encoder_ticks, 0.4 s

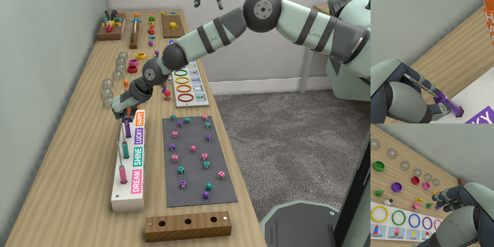R joints 156 30 36 97 58 -17 -18, 545 -266 331, 0 0 -100, 97 -26 0, 81, tips 13 -10 103, 18 89 104, 3 90 105, -11 90 102. L joints 114 -7 -18 63 -14 -12 37, 711 207 104, 7 -21 -97, -94 -33 0, 5, tips 13 -26 105, 13 -50 106, 5 -38 54, -8 -35 48. Torso joints 700. Base. Camera 361 940 600, 19 -82 -54, -98 -22 -1
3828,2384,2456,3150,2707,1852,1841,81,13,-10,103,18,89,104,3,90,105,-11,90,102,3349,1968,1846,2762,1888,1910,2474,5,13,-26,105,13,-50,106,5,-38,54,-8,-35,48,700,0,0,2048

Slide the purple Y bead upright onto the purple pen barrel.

3828,2384,2456,3150,2707,1852,1841,81,13,-10,103,18,89,104,3,90,105,-11,90,102,3347,1968,1846,2762,1888,1911,2474,10,13,-22,105,12,-54,106,5,-38,54,-8,-35,48,700,0,0,2048
